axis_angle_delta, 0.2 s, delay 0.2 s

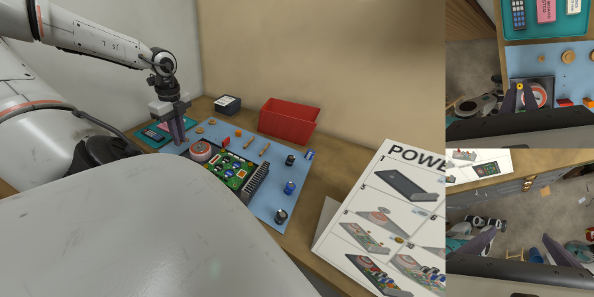R 275 -416 216, 0 0 -100, 0 -100 0, 128. L 212 521 91, -1 1 -100, 90 43 0, 17. Base. Head 58 42. Camera 115 70 440, 40 63 -67, 84 -54 0

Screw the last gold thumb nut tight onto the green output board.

right rotation: 1.00 -0.04 0.00 0.1
left position: 4.6 -8.7 1.5; rotation: -0.03 -0.02 1.00 17.0; gripper: 0.0
base: 0.0 0.0 0.0
head: -0.1 0.0
